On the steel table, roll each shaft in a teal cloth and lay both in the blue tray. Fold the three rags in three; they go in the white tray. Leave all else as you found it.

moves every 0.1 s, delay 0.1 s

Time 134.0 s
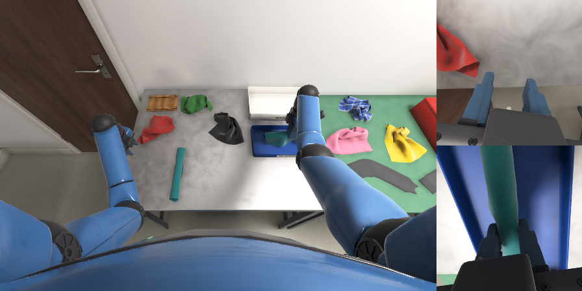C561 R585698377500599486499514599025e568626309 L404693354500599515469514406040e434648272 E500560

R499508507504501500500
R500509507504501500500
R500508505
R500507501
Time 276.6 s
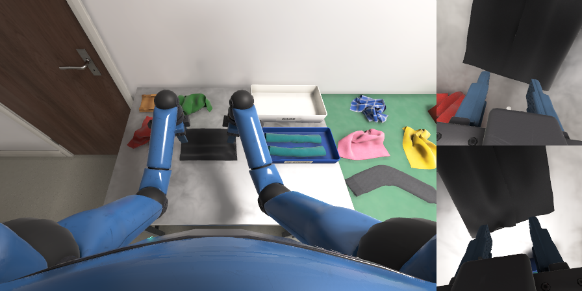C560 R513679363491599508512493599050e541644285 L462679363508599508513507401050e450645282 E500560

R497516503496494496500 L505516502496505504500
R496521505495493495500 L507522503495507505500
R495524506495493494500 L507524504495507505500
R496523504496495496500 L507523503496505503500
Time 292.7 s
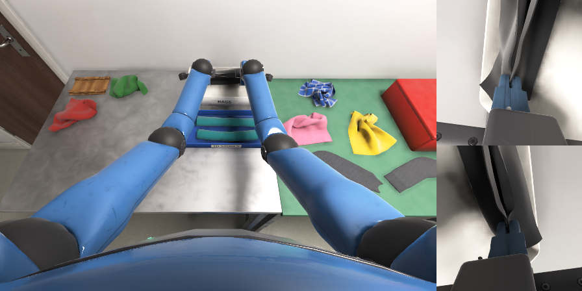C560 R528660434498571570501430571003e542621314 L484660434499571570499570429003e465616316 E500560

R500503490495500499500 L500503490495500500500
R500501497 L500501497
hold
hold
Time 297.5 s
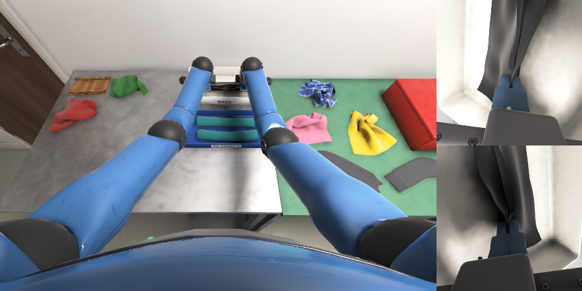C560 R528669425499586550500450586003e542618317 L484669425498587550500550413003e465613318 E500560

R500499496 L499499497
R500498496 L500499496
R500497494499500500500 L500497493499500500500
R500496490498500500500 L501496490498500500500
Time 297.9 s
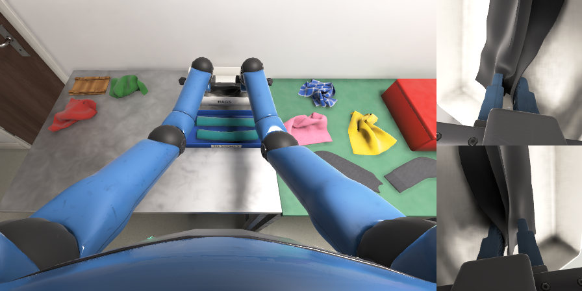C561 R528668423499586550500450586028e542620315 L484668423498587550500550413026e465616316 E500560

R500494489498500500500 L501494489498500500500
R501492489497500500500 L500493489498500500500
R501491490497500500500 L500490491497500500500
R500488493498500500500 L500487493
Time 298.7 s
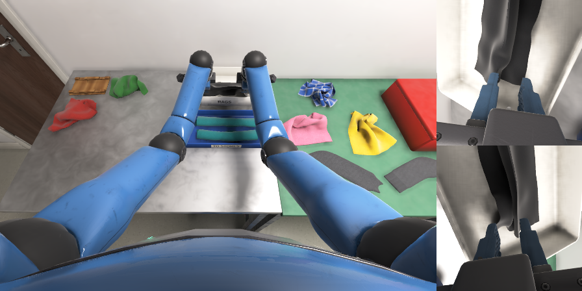C560 R528660416499589545500455589028e542623312 L484659416499589545500545411029e465620313 E500560

R500493499 L501493498
R500498500
hold
hold
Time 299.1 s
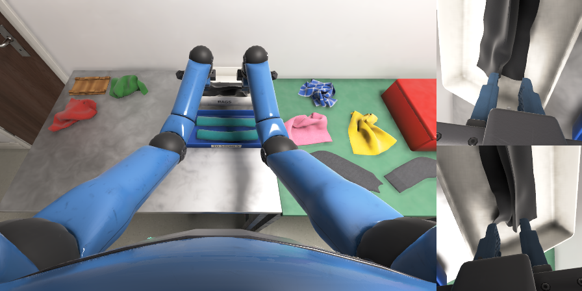C560 R528656415499590544500456590028e542623313 L484656415499590543500543410029e465619314 E500560

R500500506501500500490 L499499507501500500490
R499500513501500500481 L499499514501501501481
R499500517501500500500 L499499518502501501500
R500500519502501500472 L500501520502500500477
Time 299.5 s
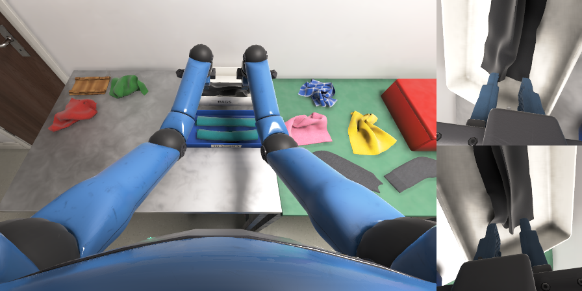C560 R528656417499590544500456590028e542620315 L484656417499590544500544410029e465616316 E500560

R500503519502501500500 L500504520502500500500
R499506518502500500500 L499506518503500500500
R500508515503500500500 L499508515
R500508512503500500500 L499508513502500500500
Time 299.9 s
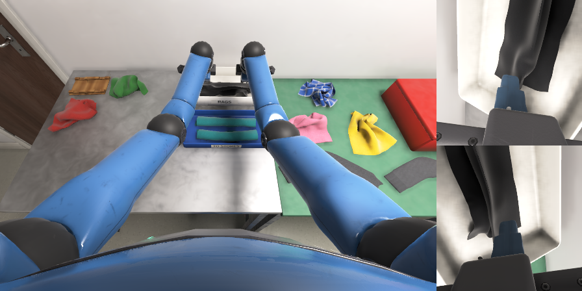C561 R528658425499589546501454589000e541613320 L484658425498589546499546411000e466608321 E500560

R500505507 L500505507
R500501502
hold
hold
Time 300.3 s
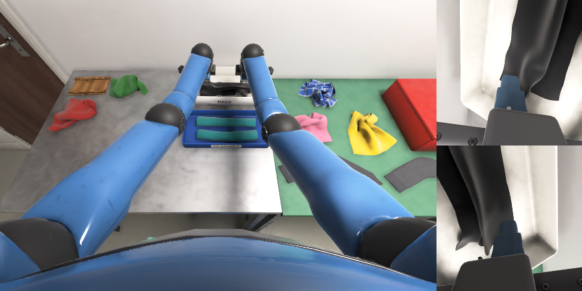C561 R528661430499587548501452587000e541610322 L484661430498587548499548413000e466602324 E500560

hold
hold
R500505500 L497504502
R500510499 L494508504500500499500
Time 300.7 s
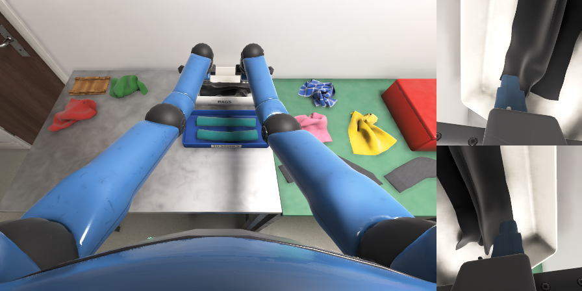C560 R528661430499587549501451587000e541610322 L484661430498587549499549413000e466602324 E500560

R500512498 L494509505
R500511497 L495509503
R500508491499499500500 L498507495499500500500
R500504486498499500500 L500505487
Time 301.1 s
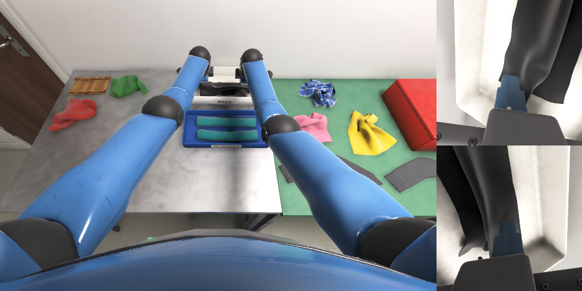C560 R528665429499587549501451587000e541611322 L482664432499587548499548413000e465597327 E500560

R500503486498500500500 L500504485498500500500
R500503488498500500500 L500503487498500500500
R500504490497500500500 L500503490498500500500
R500504492 L500504492498500500500
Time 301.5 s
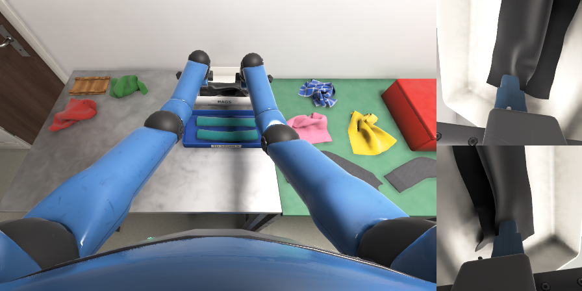C560 R528667424499589546500454589000e542617318 L482667426499589546500546411000e464608322 E500560

R500504492498500500500 L501505492498500500500
R500505491 L501505491498500500500
R500504492499500500500 L500505491
R500503493499500500500 L500504493499500500500
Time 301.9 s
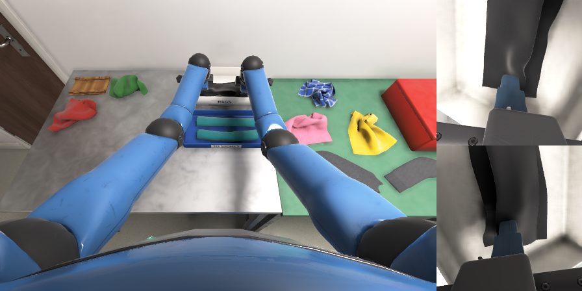C561 R528670420499590543500457590000e542619315 L482669422499590543500543410000e464612319 E500560

R500503495499500500500 L500504495
R500503496498500500500 L500503497499500500500
R500502497 L500503498498500500500
L500501498
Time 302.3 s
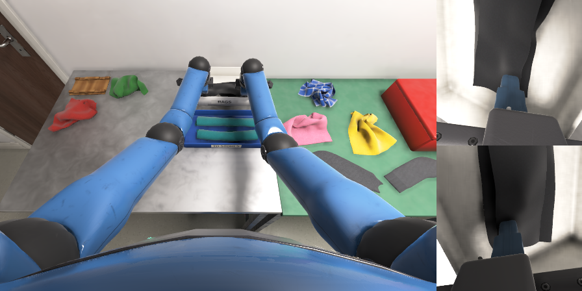C560 R528671417499591541500459591000e542621314 L482671420499591542500542409000e464614318 E500560

R501499499 L500498499
R500497499 L500497499
R500494498 L500494499
R500492499 L500492499
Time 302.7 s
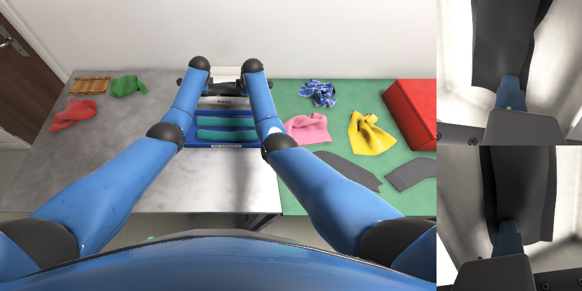C560 R528671417499591541500459591000e542621314 L482671420499591541500541409000e464614318 E500560

R500488501 L500488499
R500484501 L500484500
R500480501 L500481500
R500478502 L500478499
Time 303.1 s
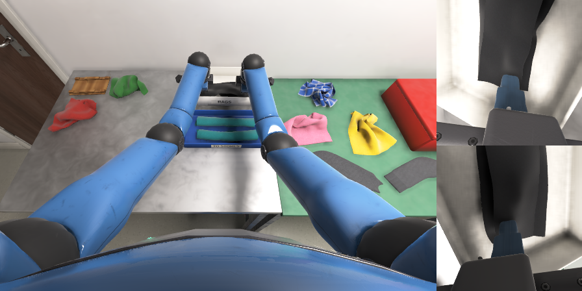C560 R528666417499591541500459591000e542621314 L482666419499591541500541409000e464614318 E500560

R500480502 L500479499
R500483502 L500483500
R500490501 L500490501
hold
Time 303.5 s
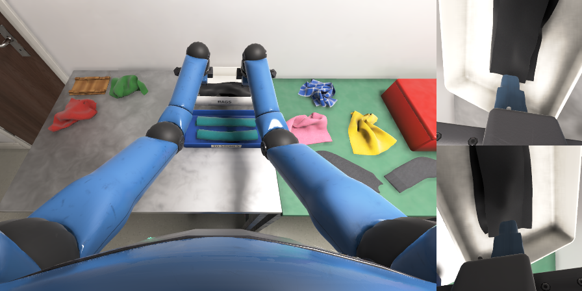C560 R528657418499591541500459591000e542618316 L482657419499591541500541409000e464613318 E500560

hold
hold
L500500499
R500498499 L500498499
R500492499e499491501 L500492499e500493500
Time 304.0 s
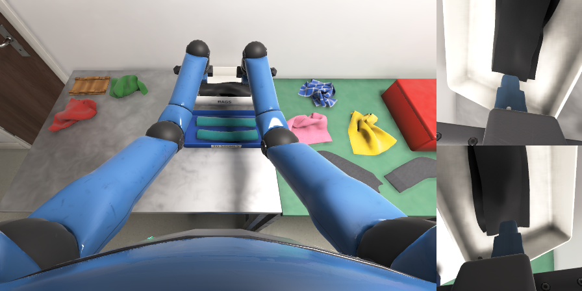C560 R528656418499591541500459591000e542618317 L482656419499591541500541409000e464613318 E500560

R500484500e499482501 L500484500e500483500
R500477500e499477501 L500477500e500478500
R500473499e499477501 L500473499e500478500
R500473499e499478501 L500473499e500479500
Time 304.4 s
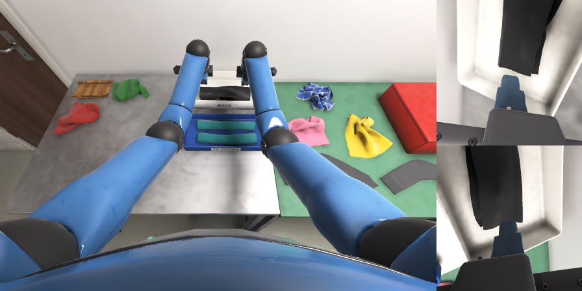C561 R528656418499591541500459591000e542618317 L482656419499591541500541409000e464613318 E500560

R500477500e499479501 L500477500e500480500
R500481500e499480501 L500481500e500480500
R500481500e500480500 L500482500e500480500
R500482500e500480500 L500482500e500480500
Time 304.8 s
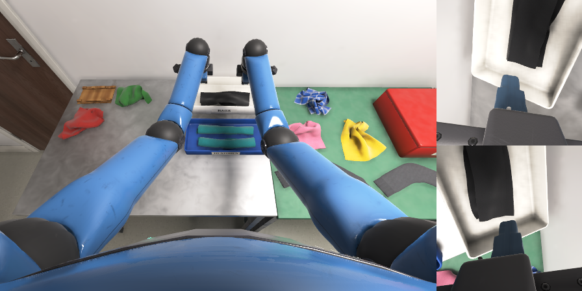C560 R528655418499591541500459591000e542618317 L482654419499591541500541409000e464613319 E500560

R500487499e500482499 L500487499e500482499
L500494499
hold
hold
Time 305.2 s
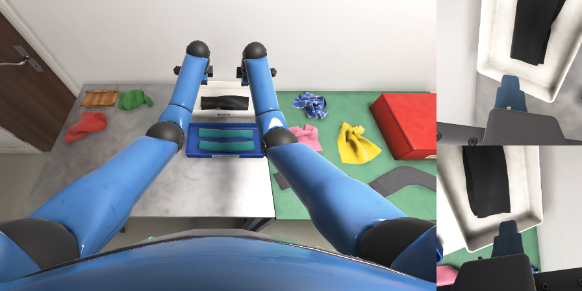C560 R528657418499591541500459591000e542618317 L482657419499591541500541409000e464613318 E500560

hold
hold
hold
B501506500
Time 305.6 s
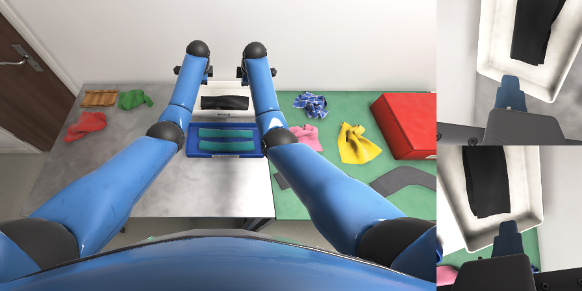C561 R528657418499591541500459591000e542618316 L482657419499591541500541409000e464613318 E500560

B502516500
B502528500
B503537501
B504546502
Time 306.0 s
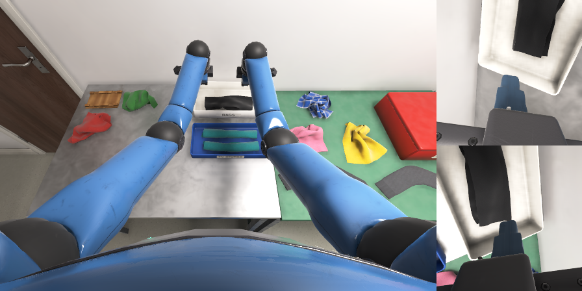C560 R527657418498591541500459591000e539618317 L481656419498591541499541409000e461613318 E500560

B505553502
R498499500 B506559501
B506562501
B506563501
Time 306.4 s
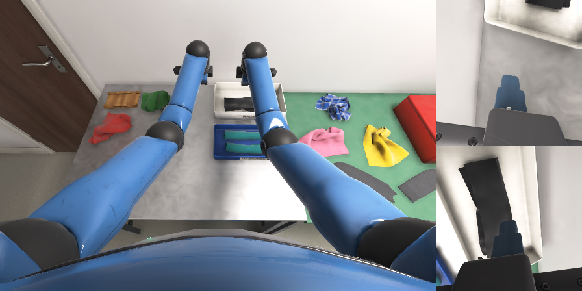C560 R528656418499591541500459591000e545618316 L482656419499591541500541409000e467613318 E500560

B506564502
B506563502
B506559502
B505553501
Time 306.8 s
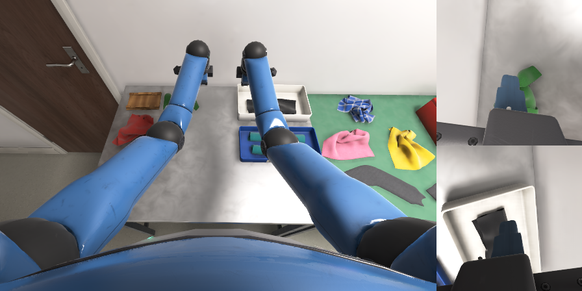C560 R528657418499591541500459591000e546618316 L482657419499591541500541409000e468613318 E500560

B504547501
B504538501
R503499499500500500500 B503528501
B502518501
